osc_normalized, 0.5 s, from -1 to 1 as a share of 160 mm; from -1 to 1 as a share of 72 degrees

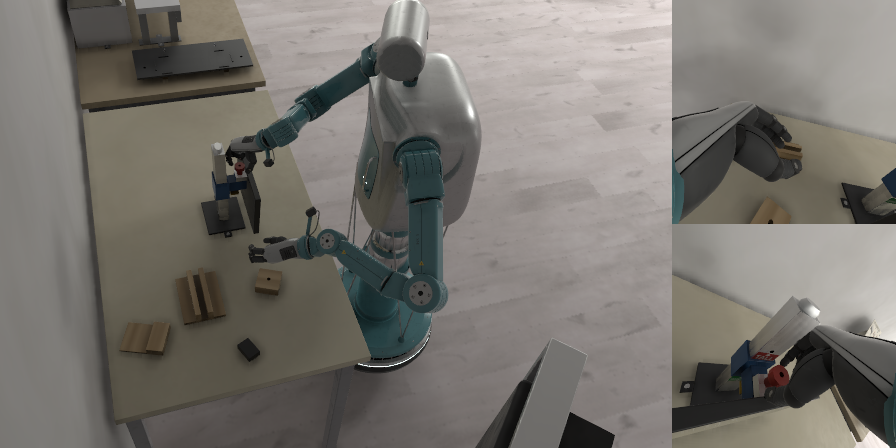R 505 -73 219, 14 -6 -99, 89 -42 16, 24, tips 15 19 124, 15 73 125, 7 43 70. L 448 237 222, 48 -67 -57, -81 -58 0, 30, tips 16 -24 124, 21 -70 125, 4 -69 125. Base. Camera 465 1312 1596, -13 -63 -76, -99 10 9

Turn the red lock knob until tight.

[-0.001, -0.001, 0.003, -0.004, -0.001, 0.625, 0.49, 0.000, 0.000, 0.000, 0.000, 0.000, 0.000, 0.000, 0.002, 0.010, 0.000, 0.000, 0.000, 0.000, 0.000, 0.000, 0.37, 0.000, 0.000, 0.000, 0.000, 0.000, 0.000, 0.000, 0.000, 0.000, 0.000, 0.000, 0.000]
